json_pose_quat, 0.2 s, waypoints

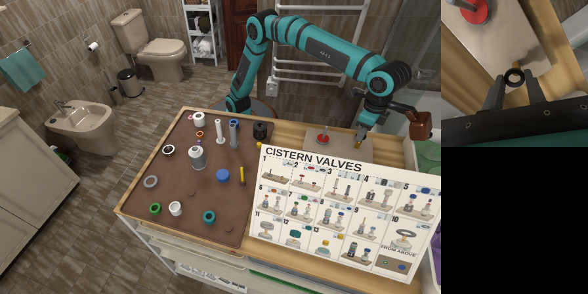R 787 318 91, 0 0 -100, -63 77 0, 32. Base. Camera 1304 -190 737, -67 2 -74, 15 98 -11
{"arm": {"position": [0.787, 0.318, 0.091], "rotation": [0.000, 0.336, -0.942, 0.000], "gripper": 0.032}, "base": [0.000, 0.000, 0.000]}

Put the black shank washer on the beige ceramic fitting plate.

{"arm": {"position": [0.787, 0.324, 0.081], "rotation": [0.001, 0.340, -0.940, 0.001], "gripper": 0.022}}
